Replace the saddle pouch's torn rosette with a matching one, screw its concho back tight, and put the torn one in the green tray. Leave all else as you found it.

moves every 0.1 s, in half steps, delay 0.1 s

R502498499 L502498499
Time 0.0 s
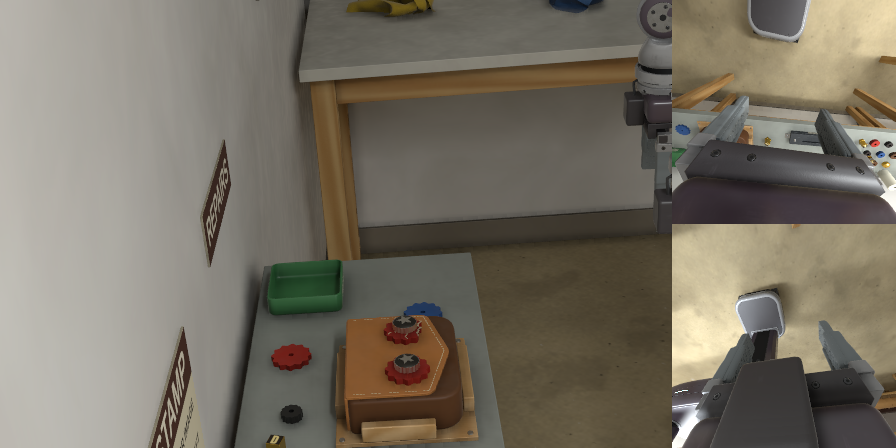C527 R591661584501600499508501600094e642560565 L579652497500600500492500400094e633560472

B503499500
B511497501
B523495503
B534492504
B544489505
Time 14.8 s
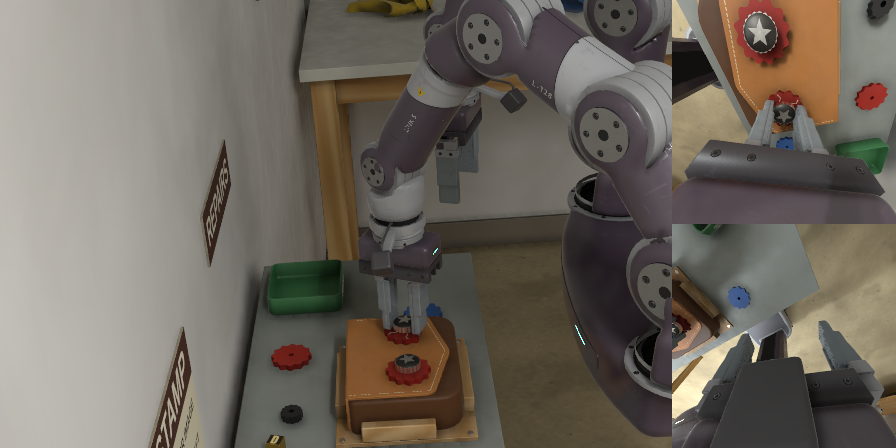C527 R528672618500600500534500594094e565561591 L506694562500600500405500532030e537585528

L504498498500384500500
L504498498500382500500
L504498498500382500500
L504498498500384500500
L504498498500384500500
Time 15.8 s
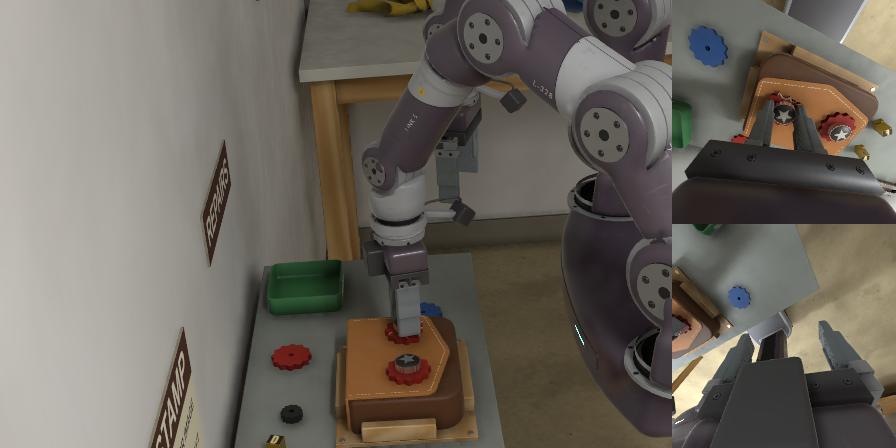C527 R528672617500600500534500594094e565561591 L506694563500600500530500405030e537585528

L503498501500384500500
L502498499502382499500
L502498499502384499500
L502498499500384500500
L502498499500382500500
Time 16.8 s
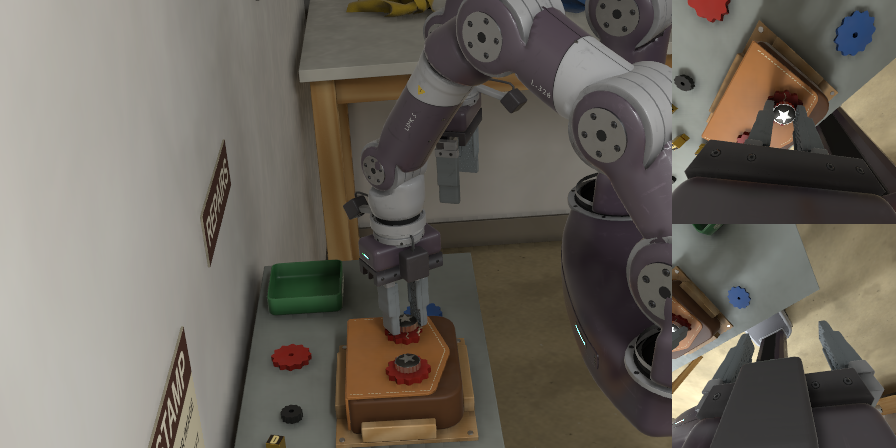C527 R528672617500600500534500594094e565561591 L506694563500600500589500545030e537585528

hold
L502498499500550500510
L502498499500598500500
L502498499502616499500
L501500497502616499500
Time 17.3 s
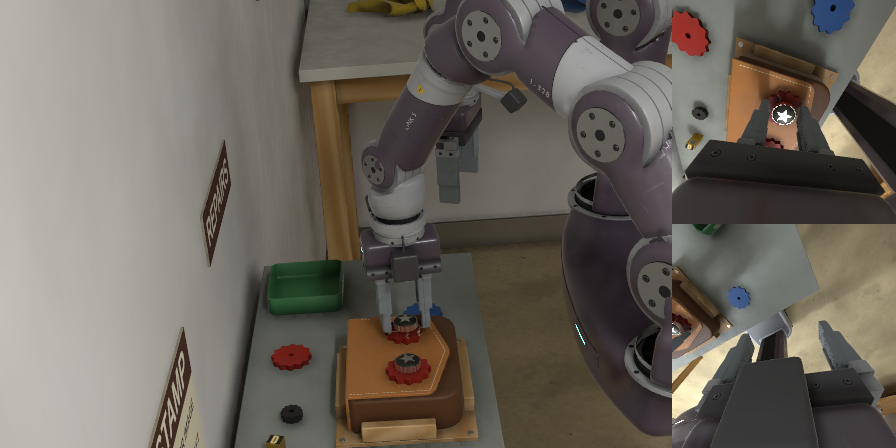C527 R528672618500600500534500594094e565561591 L506694563501600500599499488040e536585529

L501500497500616500500
L501498497501616502500
L502498499500616500500
L502498499500616500500
L502498499500616500500
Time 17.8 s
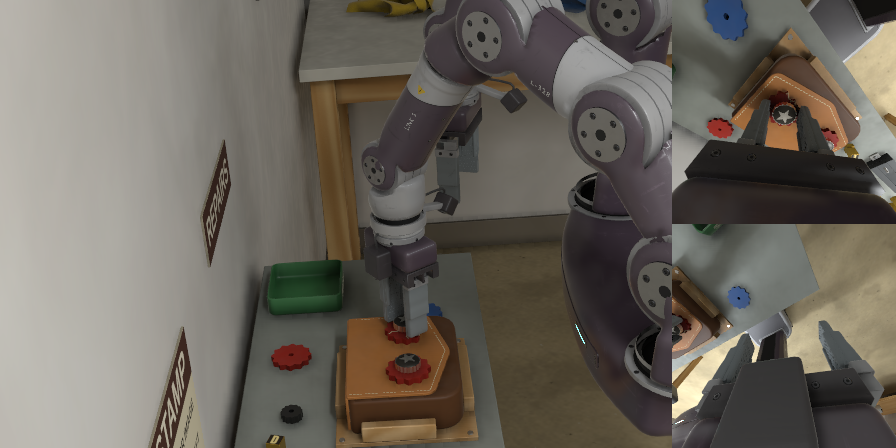C527 R528672618500600500534500594094e565561591 L506694563500600500545500411040e537585529

L501498497500618500500
L501498497500616500500
L501498497500616500500
L501498497500616500500
L502498499500616500500
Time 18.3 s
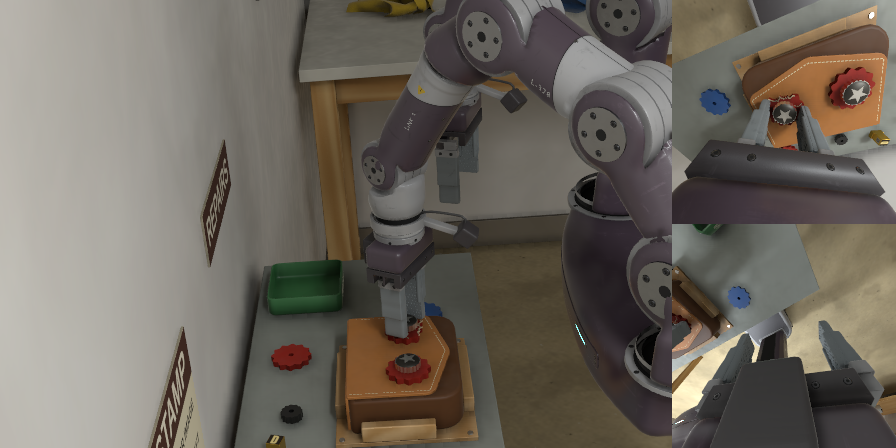C527 R528672617500600500534500594094e565561591 L506694563500600500441500419040e537585528

L502498499500618500500
L501498497500616500500
L501498497500616500500
L501498497500616500500
L501500497500616500500
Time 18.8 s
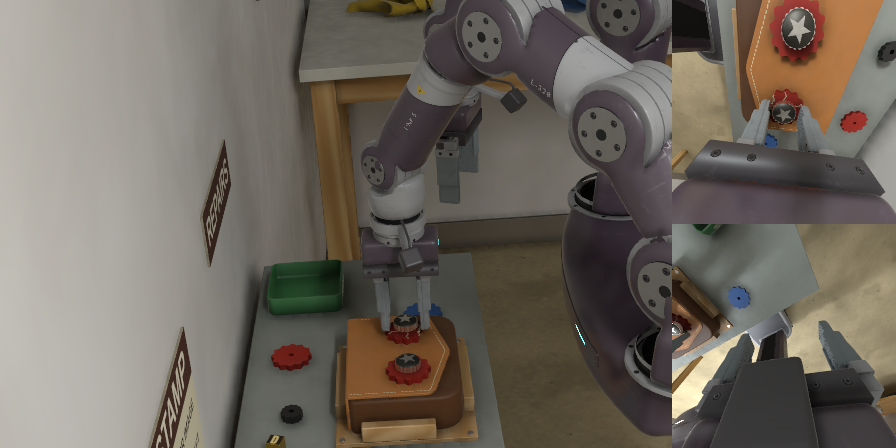C527 R528672617500600500534500594094e565561591 L506694563500600500401500516040e537585528

L502500499500616500500
L504498498500616500500
L503498497503616501500
L501498497503618501500
L501498497500616500500
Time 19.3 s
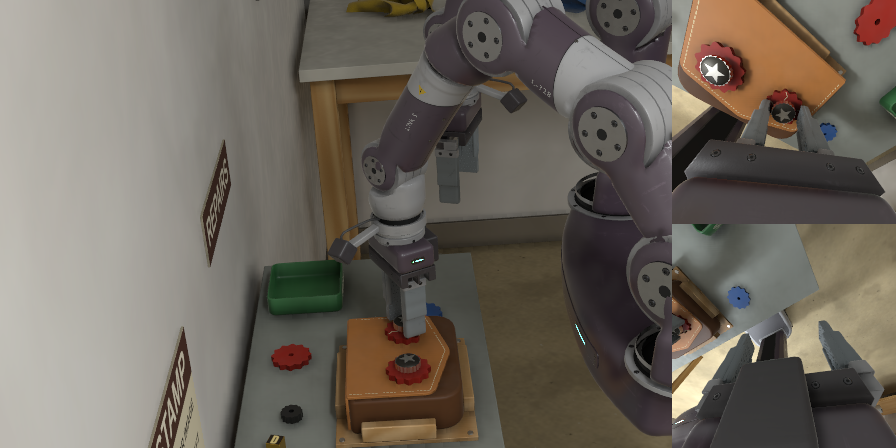C527 R528672618500600500534500594094e565561591 L506694563500600501469499595040e537585528

L501498497500618500500
L502498499500608500500
L501498497501568502500
hold
hold
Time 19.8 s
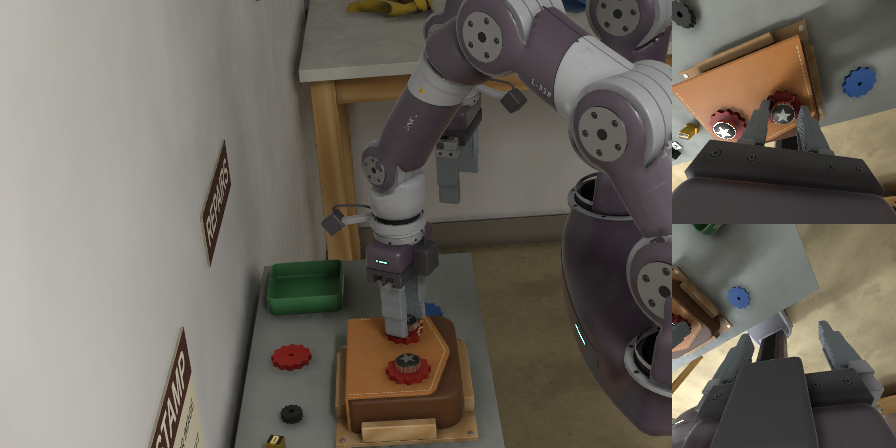C527 R528672618500600500534500594094e565561591 L506694563500600500552500585040e537585528

hold
L502500499500500500500
hold
hold
hold
L501498497500450500483
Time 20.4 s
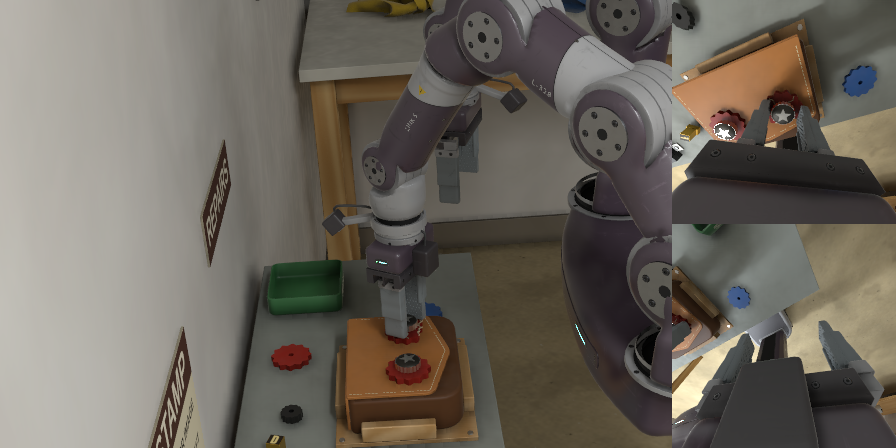C527 R528672618500600500534500594094e565561591 L506694563500600500552500586040e537585528

L501498497500402500500
L502498499500386500500
L502498499500384500500
L502498499500384500500
L502498499500384500500
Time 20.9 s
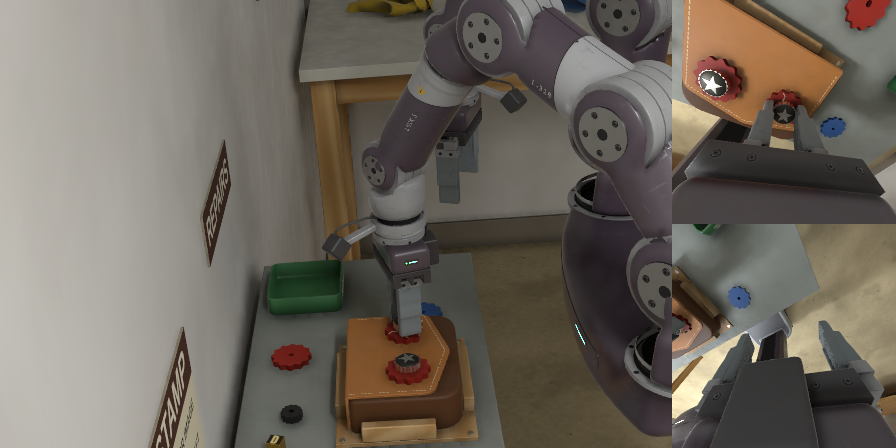C527 R528672617500600500534500594094e565561591 L506694563500600500465500594030e537585528

L502498499500382500490
L502498499500382500500
L502498499500384500500
L502498499500382500500
L502498499500384500500
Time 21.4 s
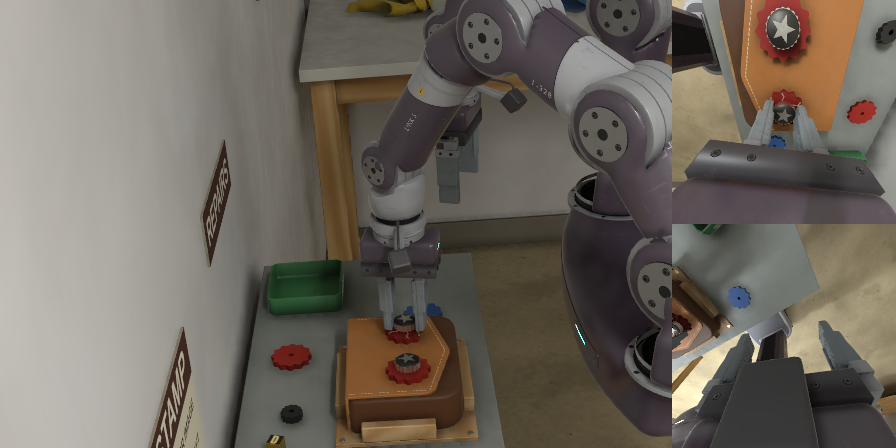C527 R528672617500600500534500594094e565561591 L506694563500600500400500499030e537585528

L502498499500384500500
L502498499500384500500
L502498499500384500500
L502498499500384500500
L502498499500382500500
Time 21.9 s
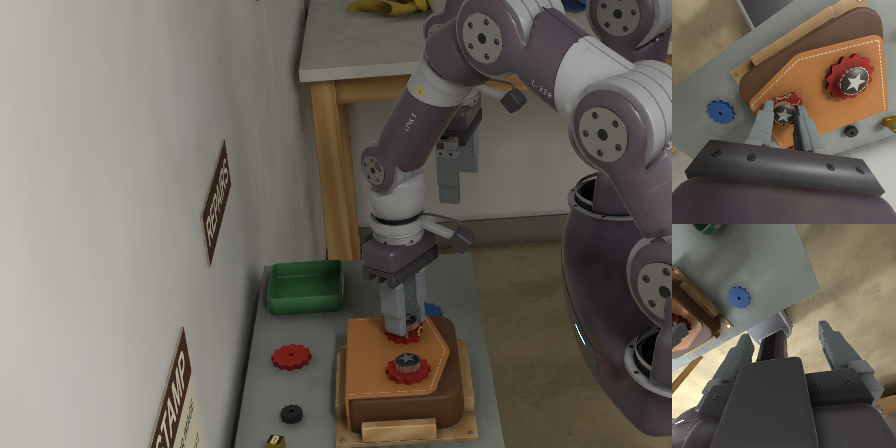C527 R528672617500600500534500594094e565561591 L506694563501600500455500411030e537585528

L502498499500382500500
L502498499500382500500
L502498499500384500500
L502498499500384500500
L502498499500382500500
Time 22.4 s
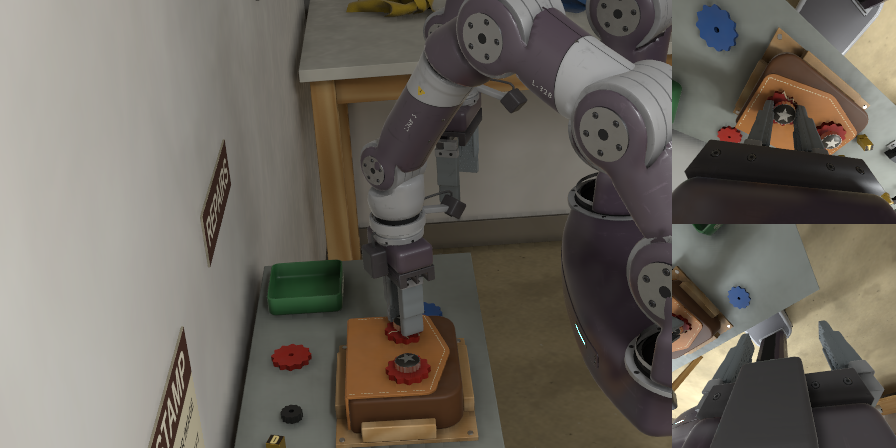C527 R528672617500600500534500594094e565561591 L506694563501600500550500413030e537585528

L502498499500384500500
L502498499500384500500
L502498499500382500500
L502498499500384500500
L502498499500392500500
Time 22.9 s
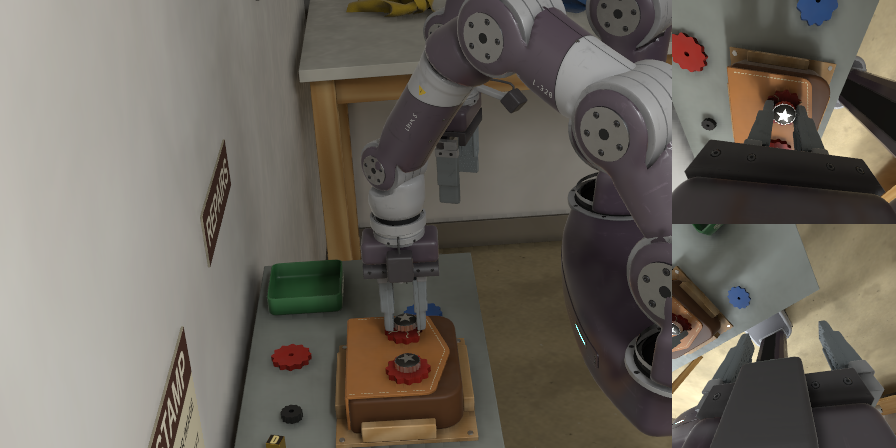C527 R528672617500600500534500594094e565561591 L506694563500600500599500517030e537585528

L502498499500432500500
hold
hold
hold
hold
L502498499500548500510
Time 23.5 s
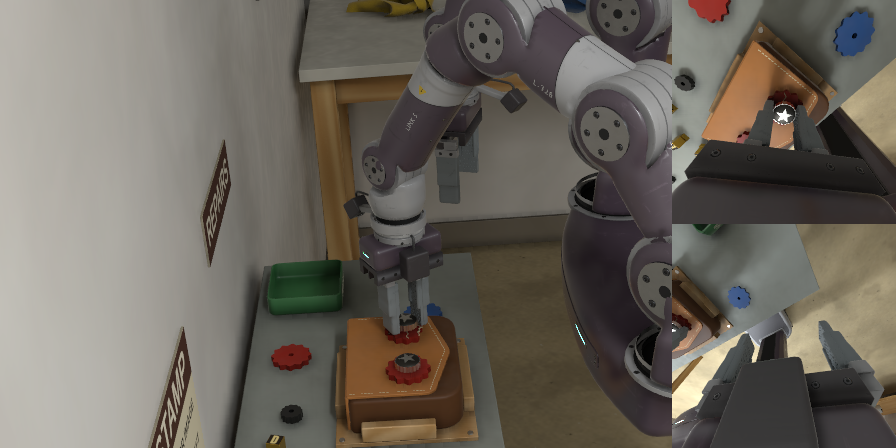C527 R528672617500600500534500594094e565561591 L506694563500600500589500545030e537585528

L502498499500598500509
L504498498500616500500
L503498497500616500500
L503498497500616500500
L503500497500616500500
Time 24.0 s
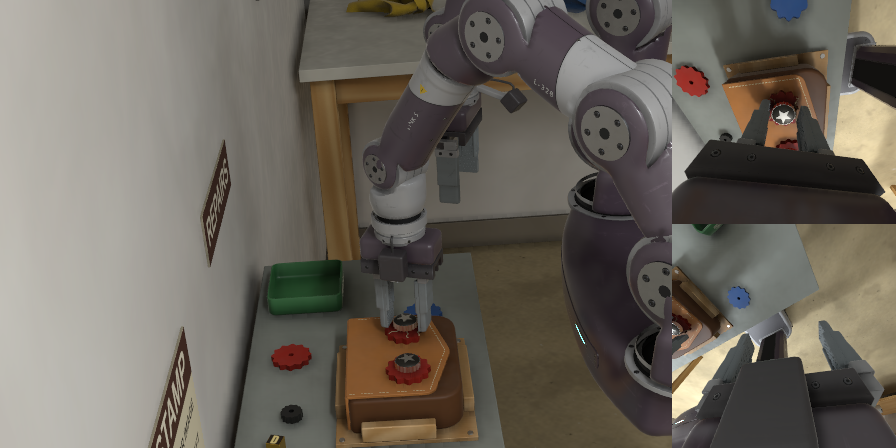C527 R528672618500600500534500594094e565561591 L506693563500600500591500457039e537585528

L502500499500616500500
L502498499500616500500
L501498497500616500500
L501498497500618500500
L501498497500618500500
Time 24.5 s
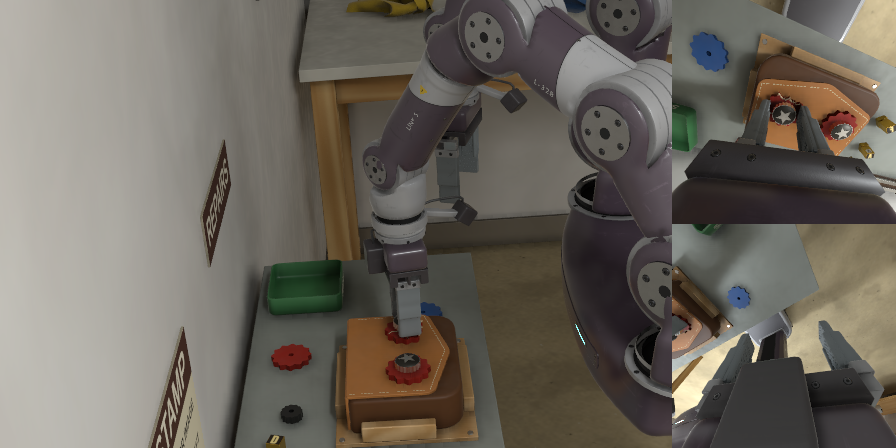C527 R528672618500600500534500594094e565561591 L506693563500600501504501400039e537585528

L501498497500618500500
L502500499500616500500
L502500499500614500500
L501498497500616500500
L501498497501618502500
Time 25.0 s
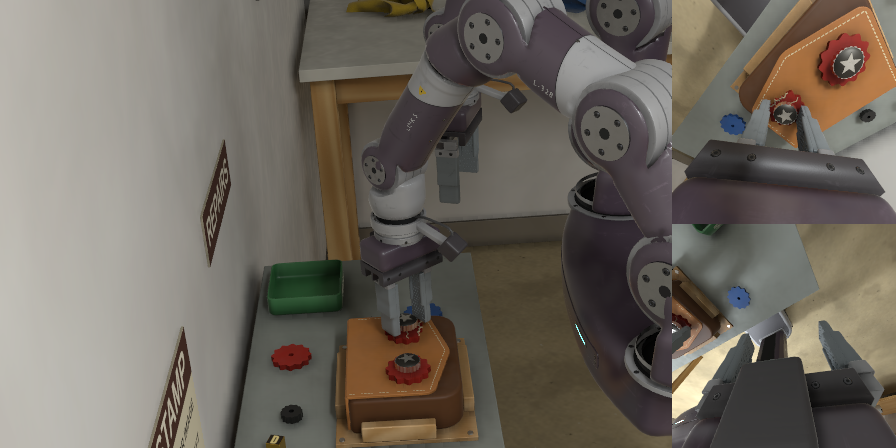C527 R528672618500600500534500594094e565561591 L506694563501600500413501451039e537585528

L501498497501618502500
L503498497500616500500
L502498499500616500500
L502498499501616502500
L501498497501616502500
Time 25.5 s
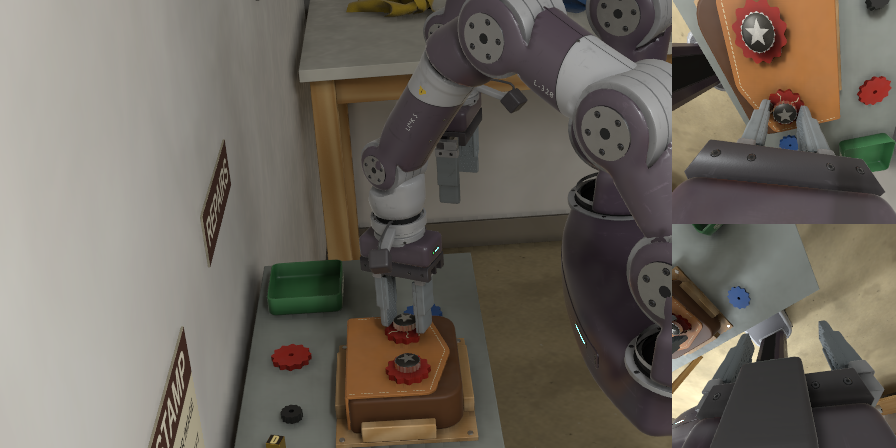C527 R528672618500600500534500594094e565561591 L506693563501600501417500556039e537585528

L501498497500616500500
L501498497500616500500
L501498497501618502500
L501498497501618502500
L502498499500608500500
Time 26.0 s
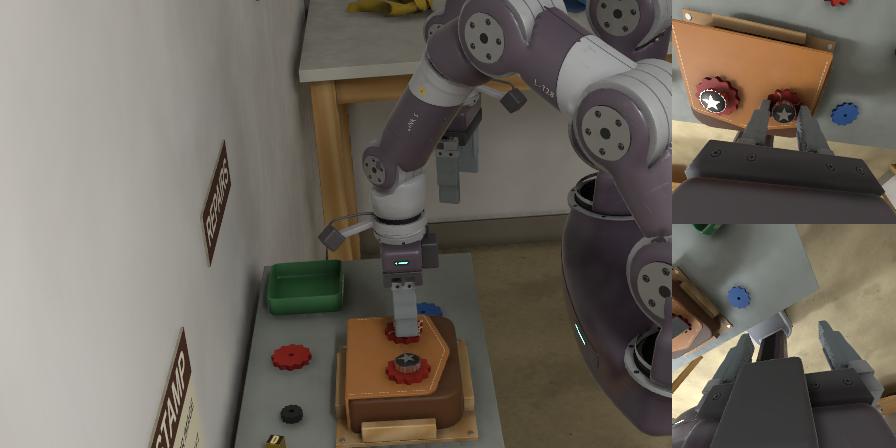C527 R528672618500600500534500594094e565561591 L506693563500600500513500599039e537585528

L502498499500566500500
L501498497500524500500
hold
hold
hold
L502498499500450500484
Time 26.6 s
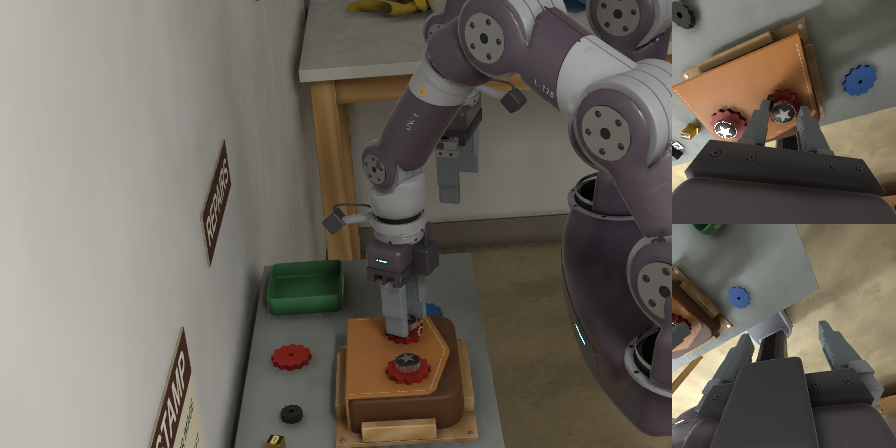C527 R528672618500600500534500594094e565561591 L506693563500600500552500586039e537585528

L502498499500402500500
L502500499501386502500
L502500499501384502500
L502498499500382500500
L502498499502384499490
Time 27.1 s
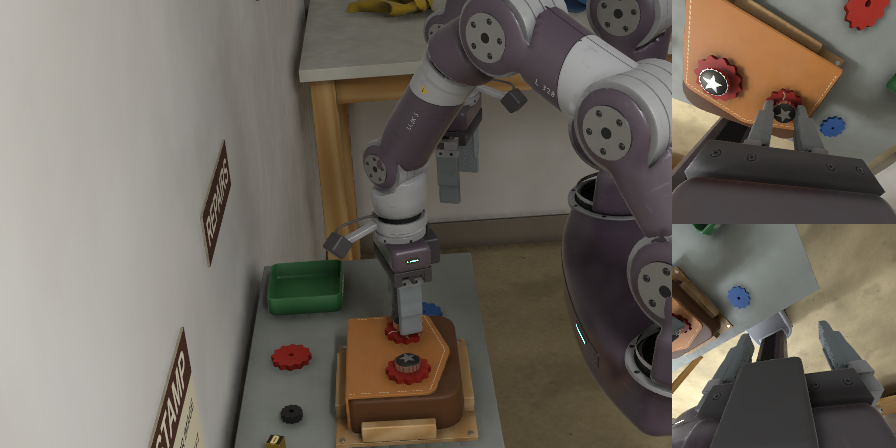C527 R528672617500600500534500594094e565561591 L506693563500600500464500593030e537585528

L501498497502382499500
L503498497500384500500
L503498497500384500500
L503500497500384500500
L504500498500382500500
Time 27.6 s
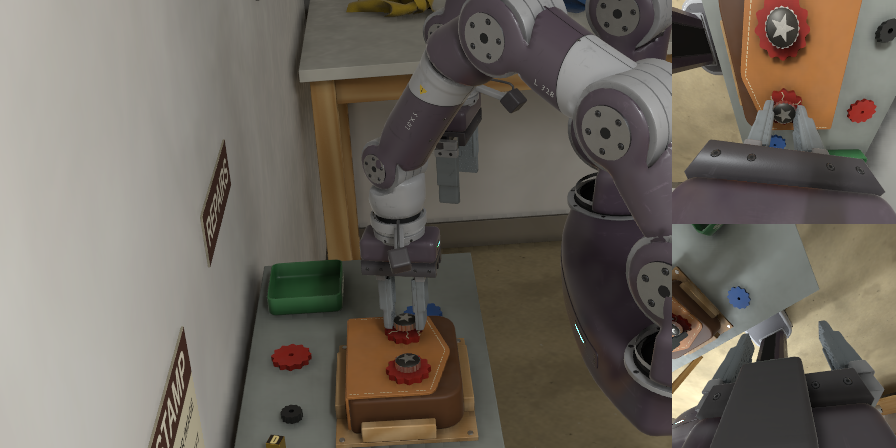C527 R528672618500600500534500594094e565561591 L506693563500600500401500511030e537585528

L504498498500382500500
L504498498502382499500
L505498498502384499500
L505498498500384500500
L505500498500384500500
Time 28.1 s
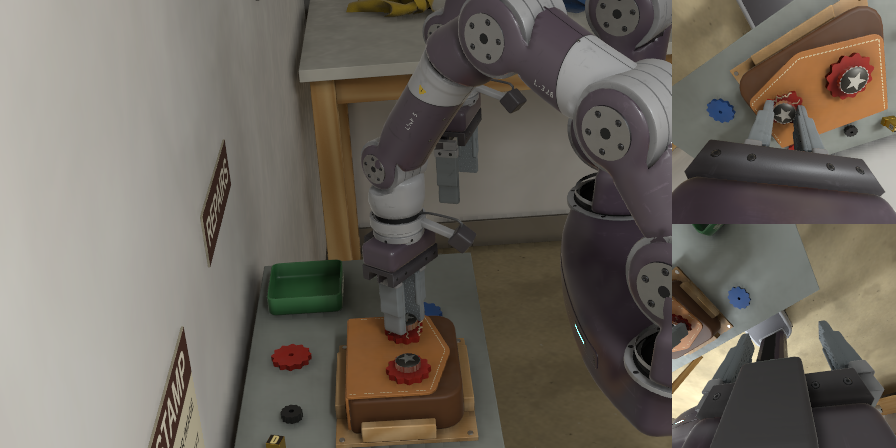C527 R528672617500600500534500594094e565561591 L506693563500600500446500416030e537585528

L505500498502382499500
L506498499502382499500
L506498499501384497500
L506500499501382497500
L506498499502382499500
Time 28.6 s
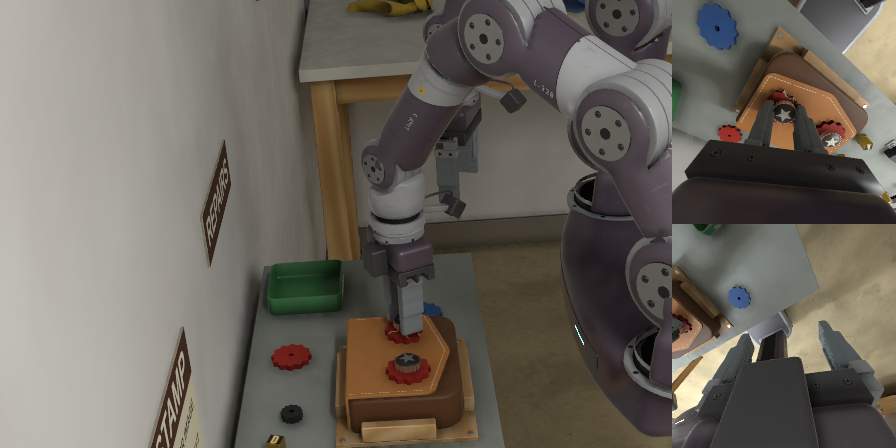C527 R528672617500600500534500594094e565561591 L505693563500600500550500414030e537585528

L504498500500384500500
L504500500500384500500
L504498500502384499500
L504498500502384499500
L504498500500392500500
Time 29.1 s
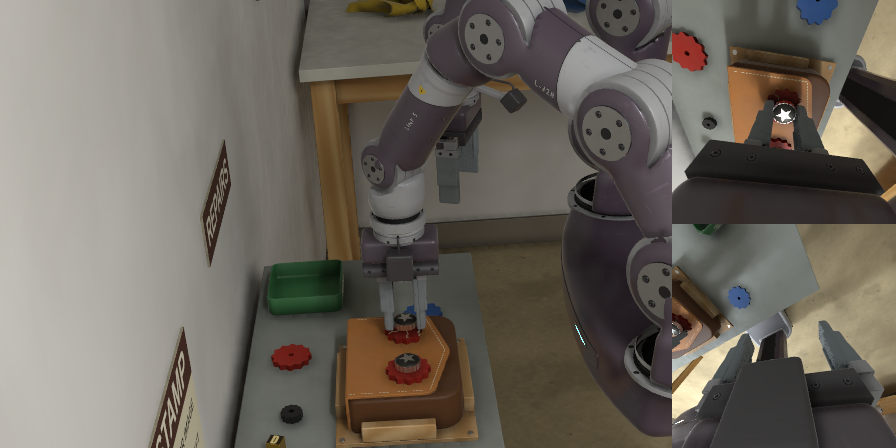C527 R528672617500600500534500594094e565561591 L506693563500600500600500505030e537585528

L503500501500432500500
L503500501502474499500
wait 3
L502498499500500500500
hold
hold
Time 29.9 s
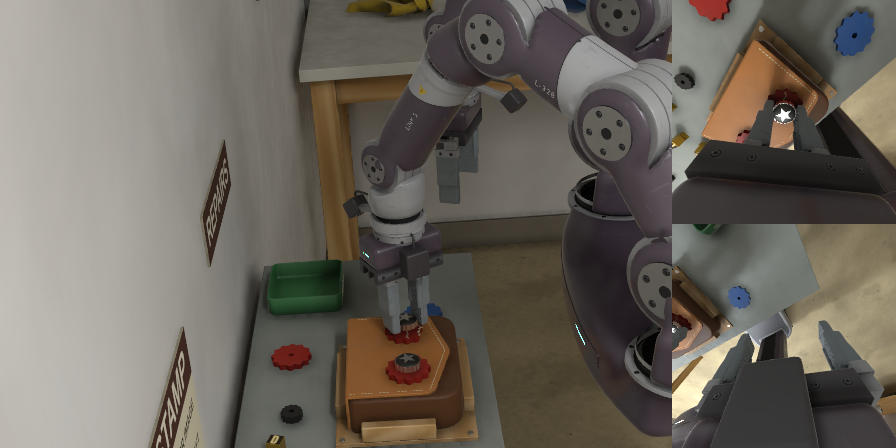C527 R528672617500600500534500594094e565561591 L506693563501600500589500546030e537585528

hold
L502498499500500500500
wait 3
L502498499502552499510
L503498501502602499509
L503500501500618500500
L502500499500618500500
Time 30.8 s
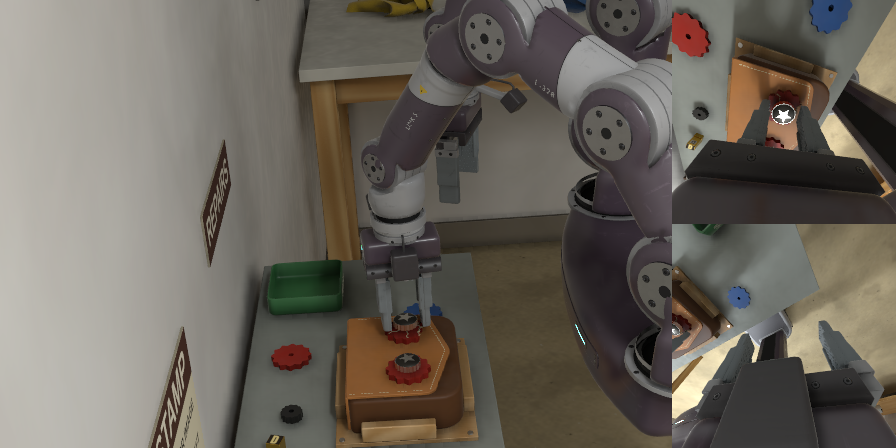C527 R528672617500600500534500594094e565561591 L506693563500600500600500499039e537585528

L503498497500620500500
L503498497502618499500
L501498497502618499500
L501498497500620500500
L501500497500620500500
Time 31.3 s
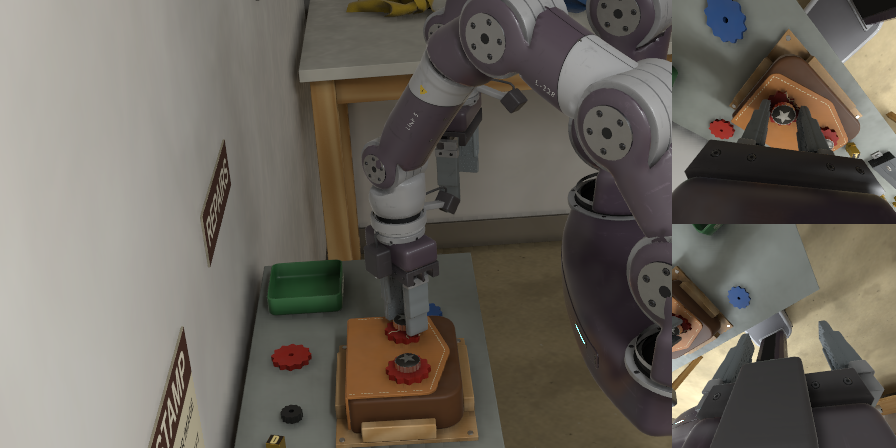C527 R528672617500600500534500594094e565561591 L506693563500600501543500410039e537585528

L502500499500620500500
L501498497500618500500
L501498497500618500500
L501498497500618500500
L502498499501620502500
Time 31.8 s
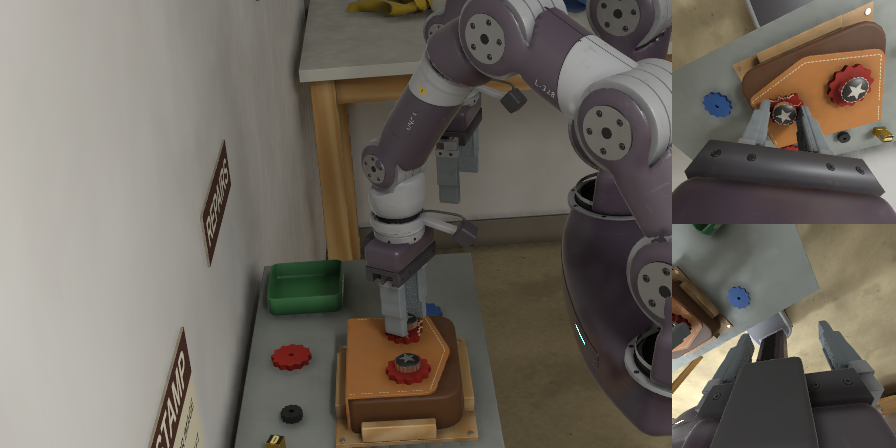C527 R528672617500600500534500594094e565561591 L506693563501600500437501422039e537585528

L502498499501620502500
L503500497500620500500
L503500497500620500500
L501498497500618500500
L501498497500618500500
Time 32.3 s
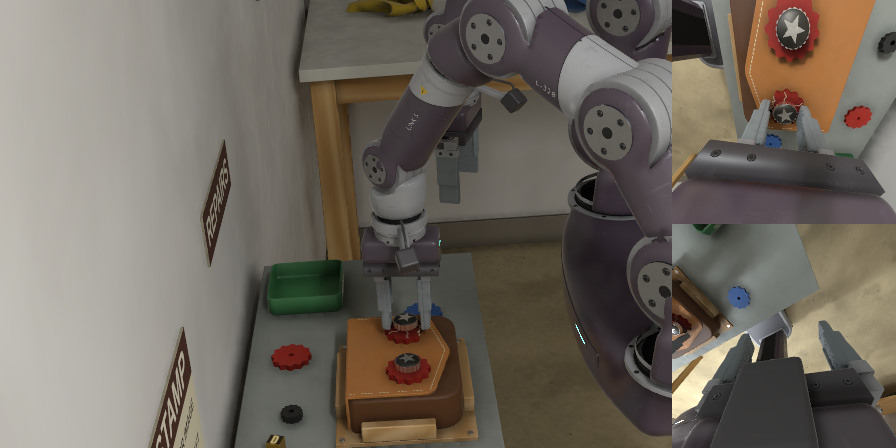C527 R528672618500600500534500594094e565561591 L506693563500600501403500524039e537585528

L501498497500610500500
L501498497500570500500
L502498499501526502500
hold
hold
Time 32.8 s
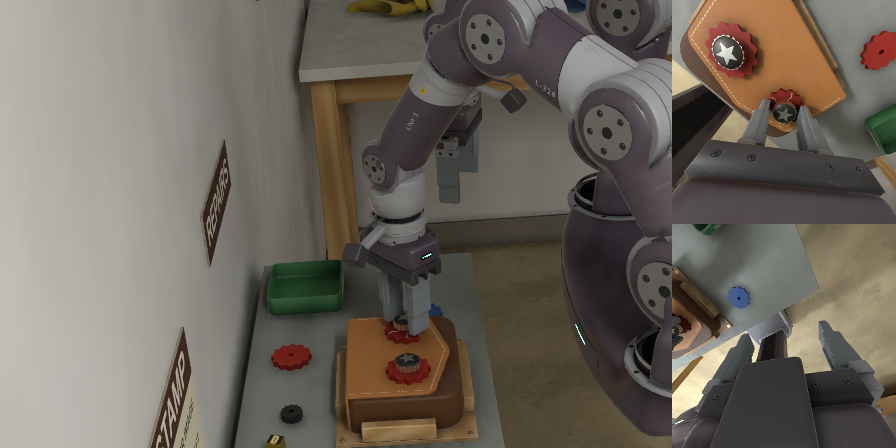C527 R528672618500600500534500594094e565561591 L506693563500600500437500578039e537585528

hold
L501498497500450500484
L501498497500400500500
L501500497500380500500
L503498497500380500500
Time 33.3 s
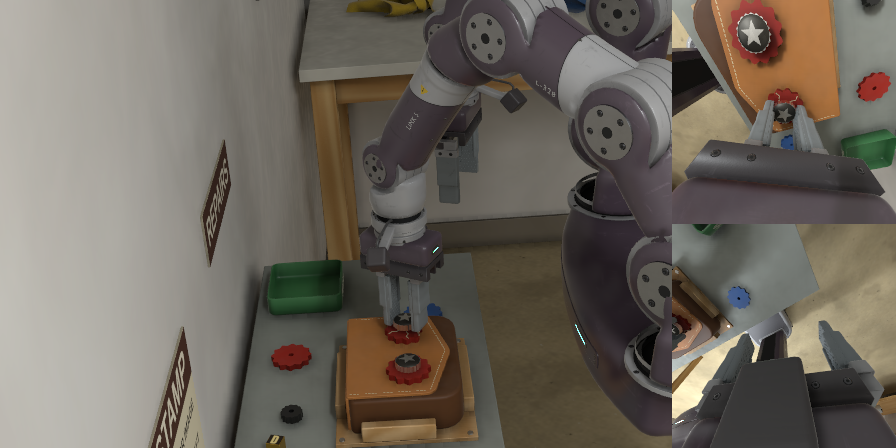C527 R528672618500600500534500594094e565561591 L506693563500600500408500540029e538585528

L503498497500382500500
L503498497502382499490
L505498496502380499500
L505498498499380498500
L505498498499380498500
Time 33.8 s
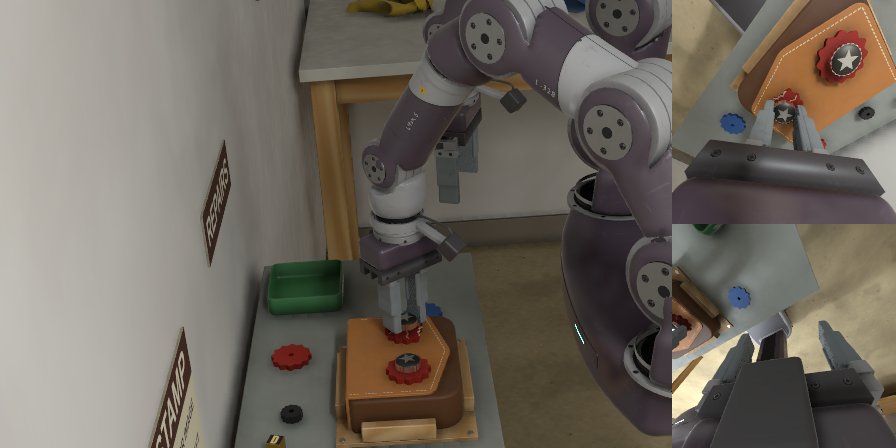C527 R528672617500600500534500594094e565561591 L505693563500600501424500435029e538585527

L505498498502380499500
L505498498502380499500
L506498499501380497500
L506498499501382497500
L506498499502380499500
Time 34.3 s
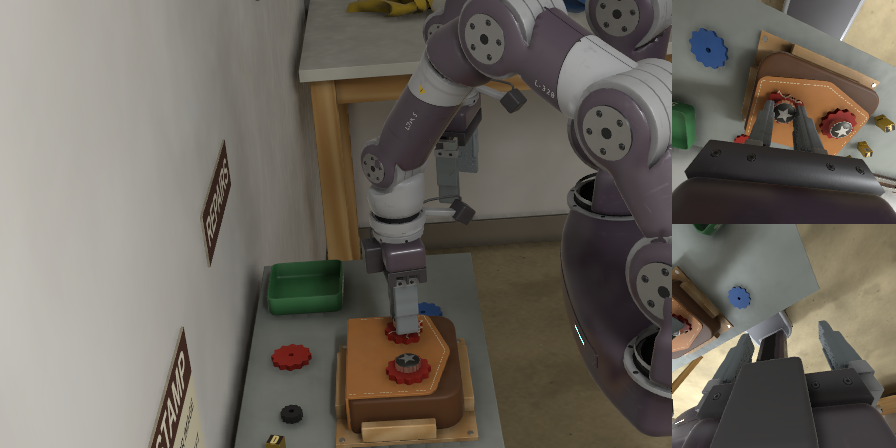C527 R528672617500600500534500594094e565561591 L505693563500600500527500404029e537585528

L506498499502382499500
L507498501502382499500
L505498502502380499500
L504496500502382499500
L504496500502382499500
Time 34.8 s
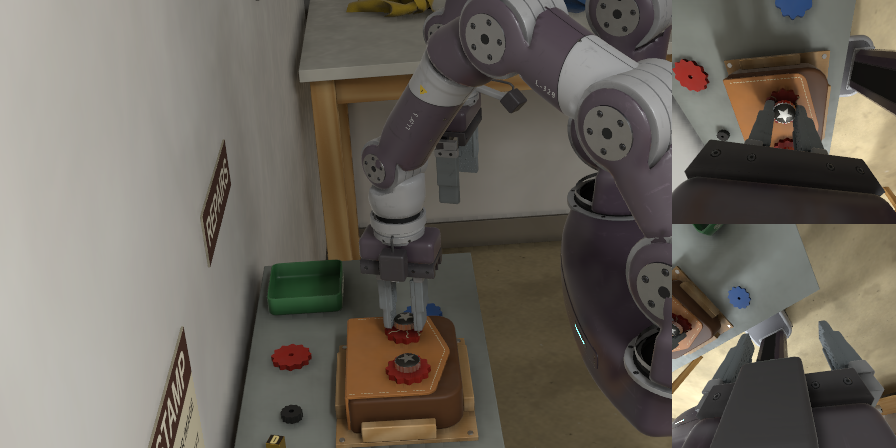C527 R528672617500600500534500594094e565561591 L506693563500600500598500482029e538585527

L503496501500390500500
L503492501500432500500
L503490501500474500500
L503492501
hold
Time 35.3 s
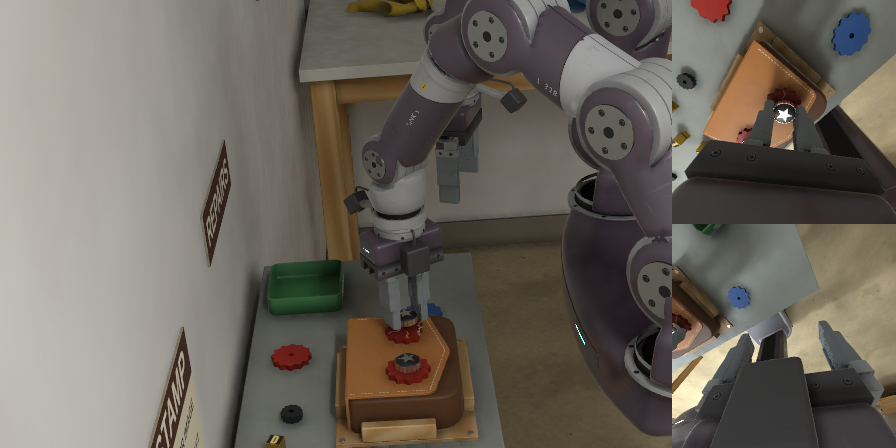C527 R528672618500600500534500594094e565561591 L506692563500600500589500545029e538585527

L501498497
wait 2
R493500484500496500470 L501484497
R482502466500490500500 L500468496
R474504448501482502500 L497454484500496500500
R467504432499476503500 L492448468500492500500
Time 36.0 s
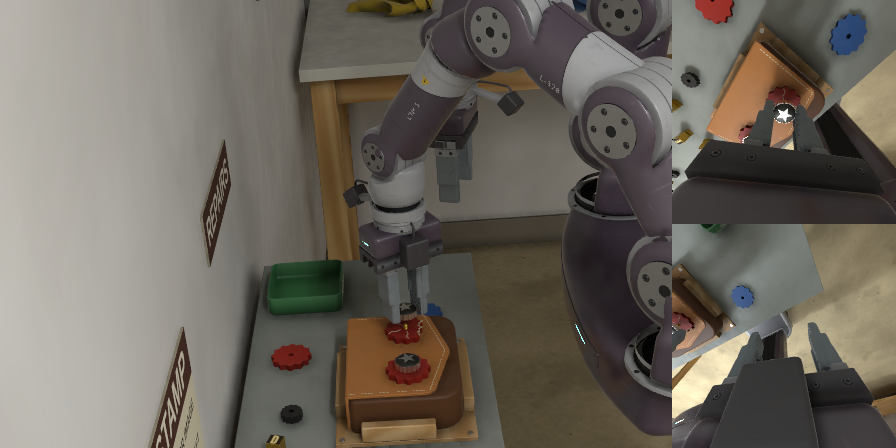C527 R526673614501600500531500595064e564561590 L506688563500600500589500545030e539583526

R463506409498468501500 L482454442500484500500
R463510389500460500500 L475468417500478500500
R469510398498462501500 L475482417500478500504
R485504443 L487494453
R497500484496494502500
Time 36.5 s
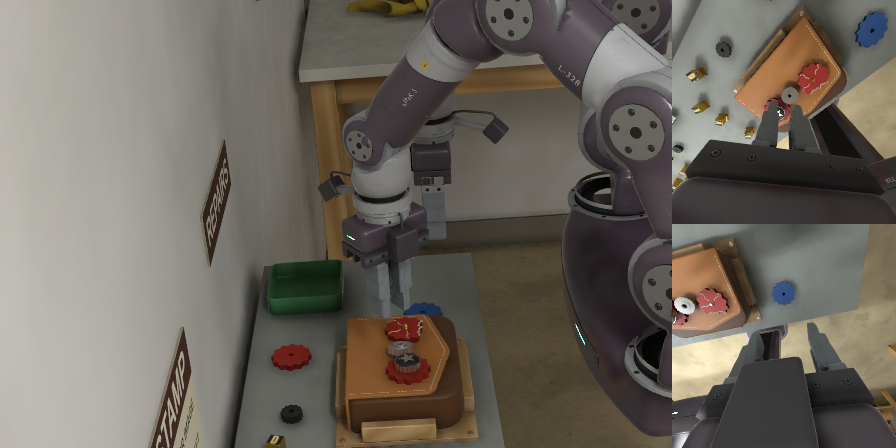C527 R517675590500600501499499600064e559562584 L500679546500600501581499559023e540575514

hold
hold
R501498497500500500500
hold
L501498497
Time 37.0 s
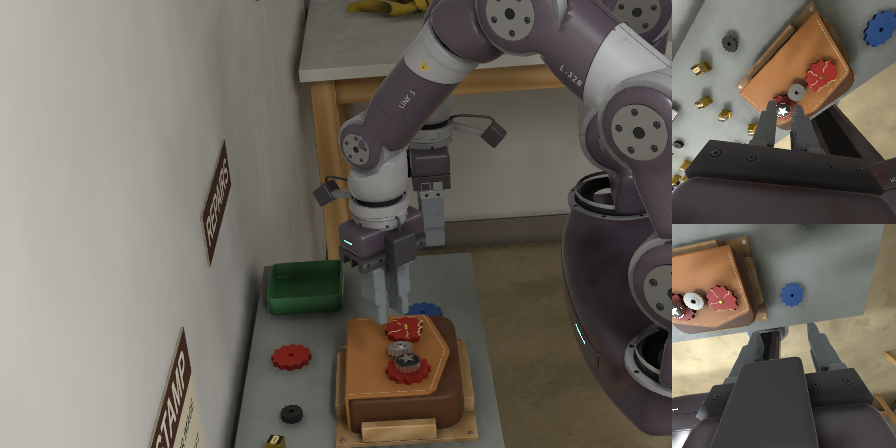C527 R516675589500600500498500600064e559562584 L500679546500600500581500559023e540575514

hold
L502500499503500501517
L503502501505504502500
L503502503512506503500
L504504505520510504500
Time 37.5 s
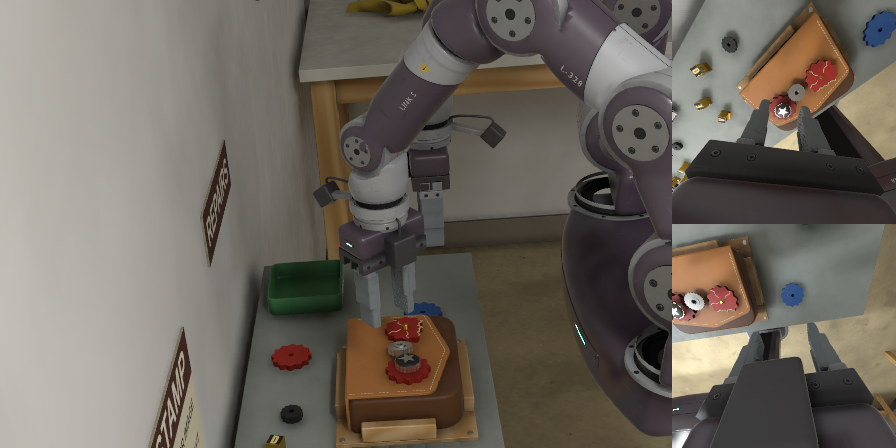C527 R516675589500600500498500600064e559562584 L500679546499600503582498557040e541575513

L505506506527514507500
L505508511533516509500
L507508510538516511500
L506508508539518513500
L504508509538518516500
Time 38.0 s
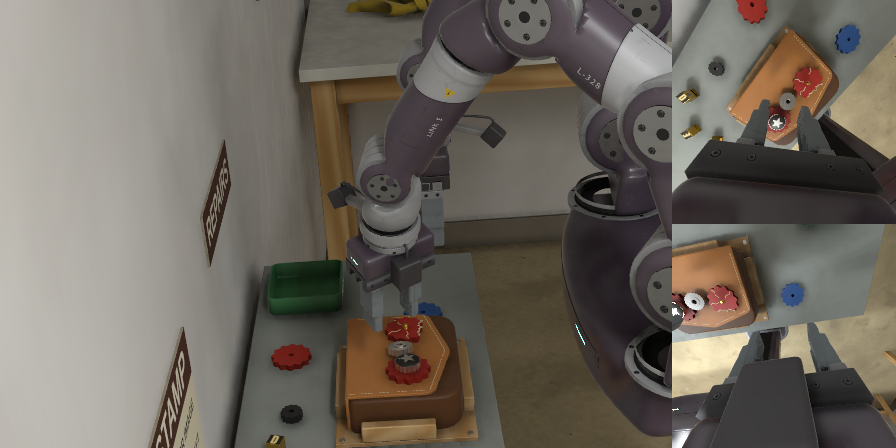C527 R516675589500600500498500600064e559562584 L501681549495596529588491546040e542574507

L504506509539518518500
L507506510539516518500
L507506510540516519500e508538474
Re504502500 L505504511538514520500e495536480
Re502498499 L502502510535512519500e489532485
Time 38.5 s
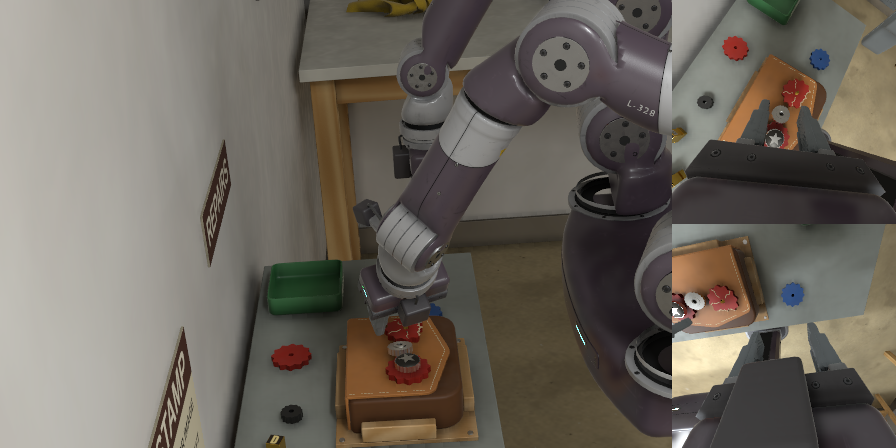C527 R516675589500600500498500600064e559563584 L503684551489578562596492528040e547583499

Re498496501 L503500507530510517500e484528490
L502502504522508514500e482520495
L501500502513504509500
L503500501507502506500
hold
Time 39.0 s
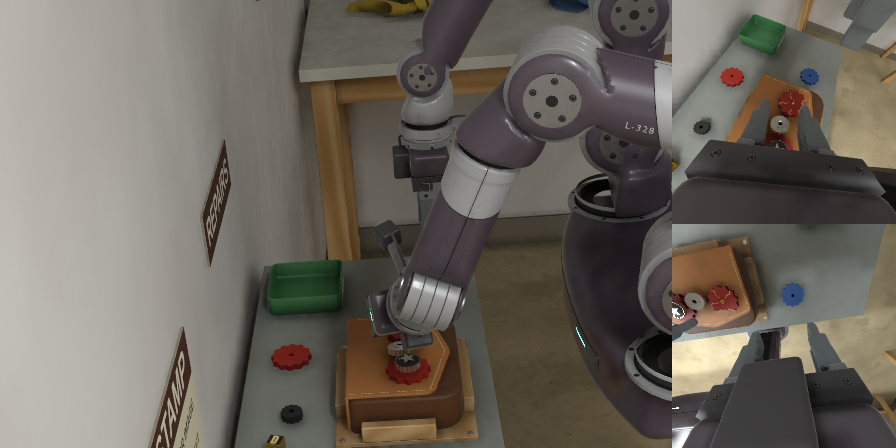C527 R516675589500600500498500600064e559563584 L503685553484559579598500519040e543590496

hold
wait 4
L503498501
hold
hold
L500502500
